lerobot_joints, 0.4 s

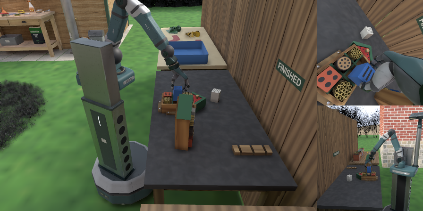R joints 78 14 129 11 -22, 147 -419 980, -25 12 -96, 48 -85 -23, 50, tips 15 14 124, 21 79 125, 4 79 126. Torso joints 668. Base. Camera -856 -925 1599, 70 46 -55, 53 -85 -3
{"j1.pos": 78.5, "j2.pos": 14.3, "j3.pos": 129.1, "j4.pos": 11.4, "j5.pos": -22.1, "grip.pos": 52, "thumb_x.pos": 15.4, "thumb_y.pos": 14.1, "thumb_z.pos": 124.4, "index_x.pos": 21.4, "index_y.pos": 79.1, "index_z.pos": 125.2, "middle_x.pos": 3.8, "middle_y.pos": 79.2, "middle_z.pos": 125.6, "t1.pos": 668.0, "forward.pos": 0.0, "left.pos": 0.0, "turn_left.pos": 0.0}

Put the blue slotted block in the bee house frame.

{"j1.pos": 78.2, "j2.pos": 14.9, "j3.pos": 129.2, "j4.pos": 10.7, "j5.pos": -21.8, "grip.pos": 37, "thumb_x.pos": 16.0, "thumb_y.pos": 24.9, "thumb_z.pos": 123.4, "index_x.pos": 21.2, "index_y.pos": 72.3, "index_z.pos": 124.5, "middle_x.pos": 3.9, "middle_y.pos": 74.8, "middle_z.pos": 124.8, "t1.pos": 668.1, "forward.pos": 0.0, "left.pos": 0.0, "turn_left.pos": 0.0}
